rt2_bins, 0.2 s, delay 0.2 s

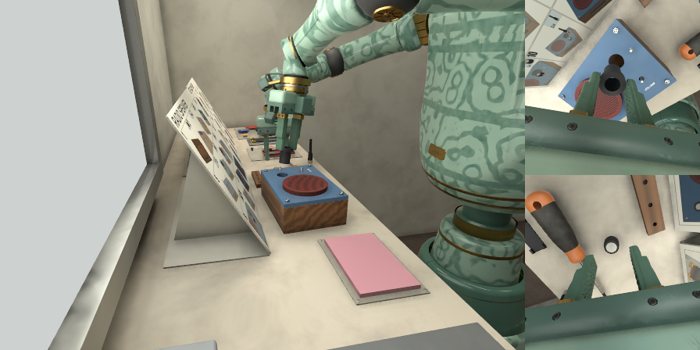R 488 -250 857, 0 0 -100, 100 -4 0, 44. L 478 -65 944, 15 12 -98, -76 -62 -19, 32. Base. Camera 556 629 1145, -3 -93 -37, -100 4 -3

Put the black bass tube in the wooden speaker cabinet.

0 128 128 128 128 128 128 152 128 128 124 128 127 126 255 128 128 128
